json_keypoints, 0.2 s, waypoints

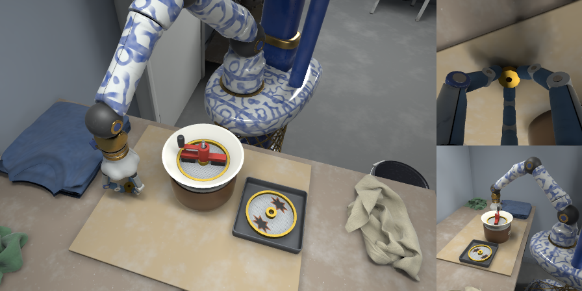R 581 -14 829, 0 0 -100, -88 47 0, 23, tips 0 -19 146, 17 10 145, -16 10 146. Base. Camera 789 416 1507, -53 -37 -76, -60 80 4
{"arm": {"points": [581.5, -14.2, 949.1, 599.7, -24.1, 829.0, 562.1, -4.3, 829.2], "thumb": [0.0, -19.3, 146.0], "index": [16.6, 10.1, 145.4], "middle": [-16.3, 9.8, 145.5]}, "base": [0.0, 0.0, 0.000]}

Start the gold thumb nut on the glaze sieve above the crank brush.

{"arm": {"points": [581.5, -14.2, 949.4, 593.1, -20.6, 829.4, 568.8, -7.8, 829.5], "thumb": [0.0, -4.4, 138.7], "index": [-0.3, -0.8, 135.4], "middle": [1.1, -1.3, 134.9]}, "base": [0.0, -0.1, 0.000]}
